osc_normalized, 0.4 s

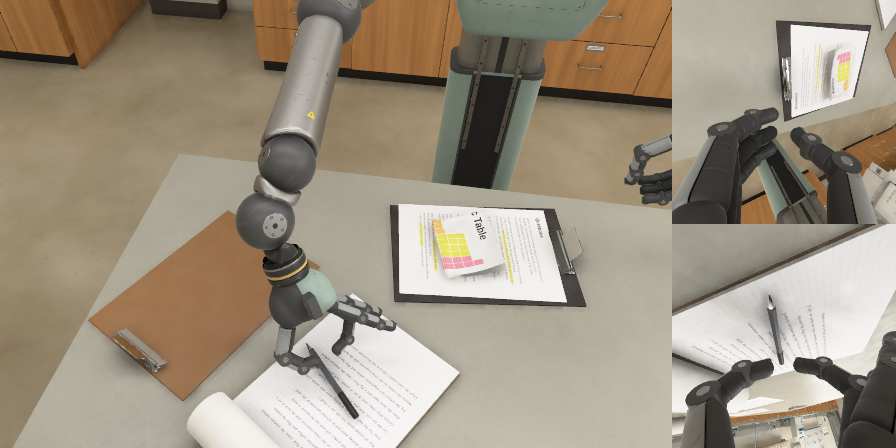R 810 -266 49, 31 41 -86, -67 74 11, 20, tips 0 -20 129, 23 103 129, 0 17 131, -23 100 132. L 465 192 158, -2 -48 -88, -3 -88 48, 15, tips 0 17 145, 23 -15 147, 0 -15 147, -23 -15 147. Camera 1222 -184 781, -68 -12 -73, -17 99 0

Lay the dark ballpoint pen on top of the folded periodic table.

[0.028, 0.010, -0.162, 0.000, 0.000, 0.000, 0.69, 0.000, 0.000, 0.000, 0.000, -0.009, 0.004, 0.000, 0.000, 0.000, 0.000, 0.000, 0.000, 0.000, 0.000, 0.000, 0.000, 0.000, 0.000, 0.77, 0.000, 0.000, 0.000, 0.000, 0.000, 0.000, 0.000, 0.000, 0.000, 0.000, 0.000, 0.000]
